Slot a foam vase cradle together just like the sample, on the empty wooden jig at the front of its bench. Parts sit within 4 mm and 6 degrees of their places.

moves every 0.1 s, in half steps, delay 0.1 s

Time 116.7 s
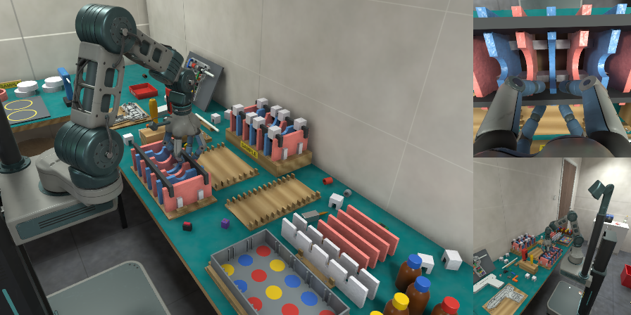C532 R458651498499600502523499597043t500470657i531500657m500532657r470500657e429541448

R464434519500512500500
R439440533500518500500
R418458542498520501500
R409476550498520501500
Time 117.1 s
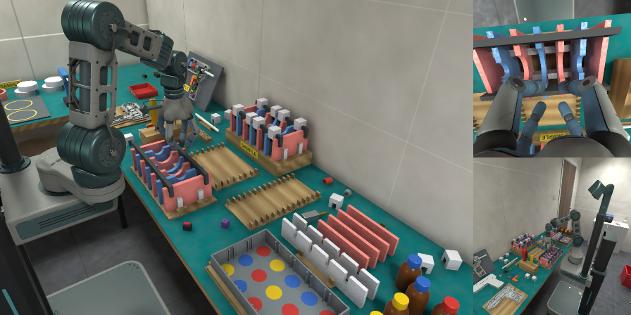C532 R449637503500600502532498595041t500470657i530500657m500530657r470500657e423538443

R404486553498520501500
R404490556498520501500e488506533
R410492561500520500500e489508543
R414494566500522500500e491510555
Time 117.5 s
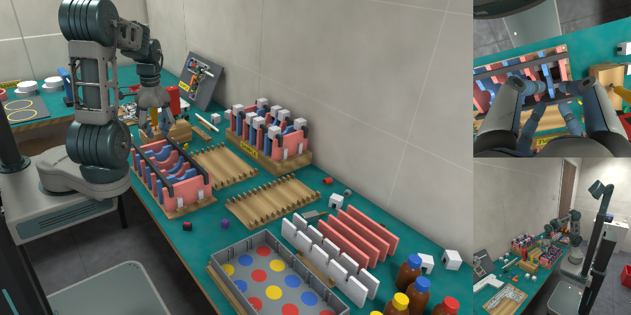C532 R431634513500600501544499590041t500470657i530500657m500530657r470500657e422538447

R419494575500522503500e491512564
R423494579500520503500
R431494583501520502500
R438496588500520500500
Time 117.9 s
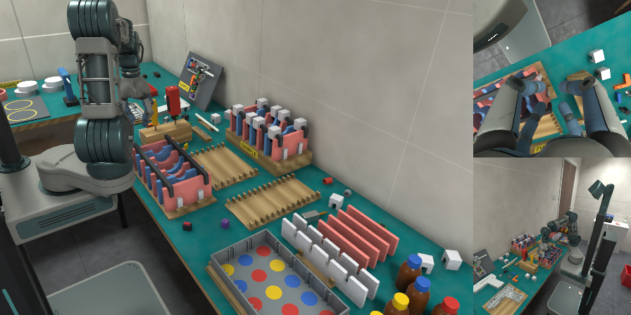C532 R413633528500600500558500582041t500470657i530500657m500530657r470500657e419541461

R440500591500520500500
R445514590500520500500
R449536583501522502500
R459560570503522500500
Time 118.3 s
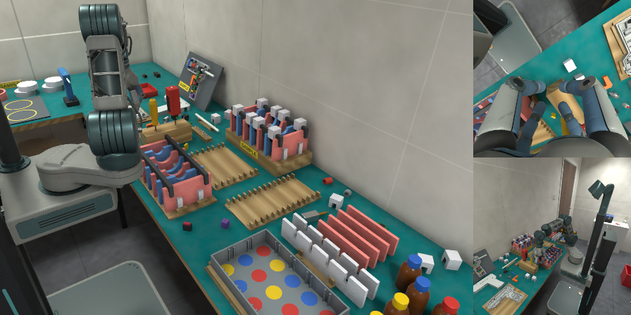C532 R399634549500600499571500571041t500470657i530500657m500530657r470500657e415548485

R470584551503520500500e479548562
R481592531502518499500
R493584514500514500500
R501560504501508502500
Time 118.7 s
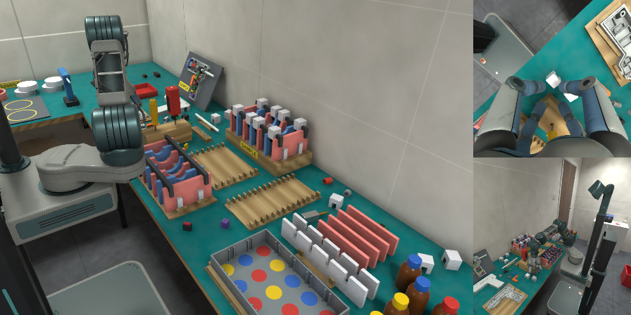C532 R393649559500600499580500561041t500470657i530500657m500530657r470500657e411556495

R503532500
R502510499
hold
hold
